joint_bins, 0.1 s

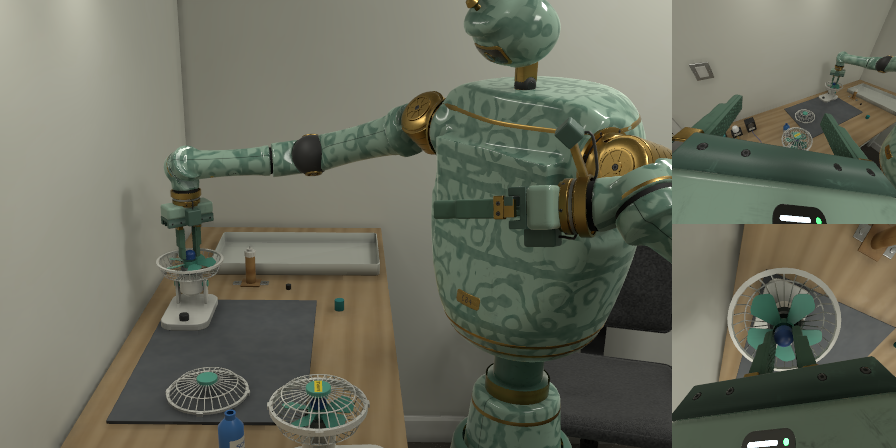R joints 45 62 -27 49 97 -107 -82, 422 -652 955, 0 0 -100, -100 -2 0, 25. L joints 22 64 13 114 -76 73 -70, 434 287 1307, 46 -87 -17, -88 -41 -24, 110. Torso joints 407. Camera 1042 944 1579, -51 -80 -31, -84 54 0

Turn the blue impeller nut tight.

129 128 127 127 128 128 171 43 128 128 128 128 128 128 128 255 128
